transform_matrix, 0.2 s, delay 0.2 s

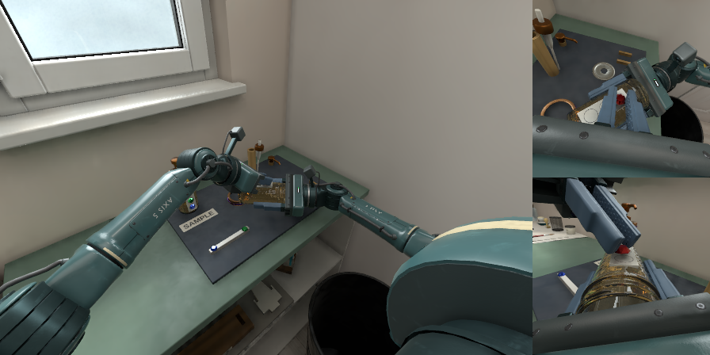R 537 -282 89, 58 81 -2, 78 -55 29, 65. L 523 -291 145, 16 -80 -57, -98 -20 -1, 14. Base. Head -31 36. Camera 105 -45 501, 69 -42 -59, -51 -86 0
right matrix: -0.223 0.783 0.581 0.537 0.179 -0.553 0.814 -0.282 0.958 0.285 -0.016 0.089; gripper: 0.065
left matrix: 0.108 -0.981 0.164 0.523 -0.560 -0.196 -0.805 -0.291 0.821 -0.005 -0.571 0.145; gripper: 0.014
base: 0.000 0.000 0.000
head: -0.540 0.626

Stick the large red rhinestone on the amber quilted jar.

right matrix: -0.224 0.783 0.581 0.537 0.178 -0.553 0.814 -0.282 0.958 0.285 -0.015 0.090; gripper: 0.058
left matrix: 0.111 -0.979 0.169 0.524 -0.559 -0.202 -0.804 -0.296 0.821 -0.006 -0.570 0.138; gripper: 0.026
